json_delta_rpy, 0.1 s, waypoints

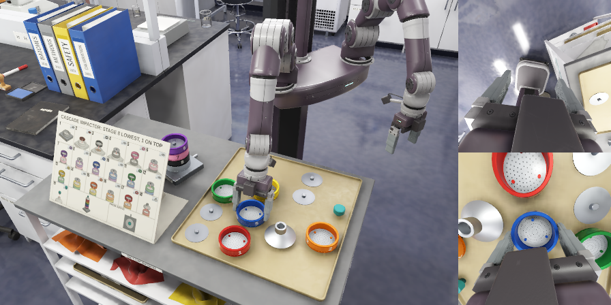R 386 -507 31, 13 -19 -97, -82 -58 0, 90. L 449 35 107, 0 0 -100, 0 -100 0, 94. Base. Camera 1050 -918 877, -70 36 -62, 49 87 -4

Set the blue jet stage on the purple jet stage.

{"right": {"position": {"x": 0.5, "y": -0.2, "z": 13.5}, "grip": 0.86}, "left": {"position": {"x": 0.2, "y": 0.4, "z": 0.7}, "rotation": {"roll": -0.1, "pitch": -0.1, "yaw": 0.0}}, "base": {"forward": 0.1, "left": -0.3, "turn_left": 0.1}}
